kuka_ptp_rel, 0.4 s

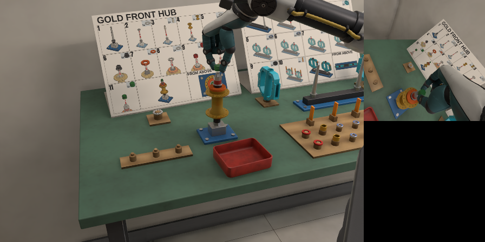R joints 5 50 115 33 -79 34, 456 -429 186, 1 0 -100, 97 -26 1, 2, tips 16 35 123, 16 59 125, 6 44 68, -9 40 59, -21 40 54. Torso joints 457. Base. Camera 164 245 458, 44 -75 -50, -87 -49 -4

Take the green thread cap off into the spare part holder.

PTP_REL {A1 7.61, A2 -9.43, A3 -0.45, A4 -5.27, A5 -8.50, A6 -5.76}
GRIP(0.0)
SET_middle({middle_x 0.1, middle_y 0.2, middle_z -3.3})
SET_ring({ring_x -0.4, ring_y 0.5, ring_z -0.9})
SET_little({little_x -0.2, little_y 1.2, little_z -1.9})
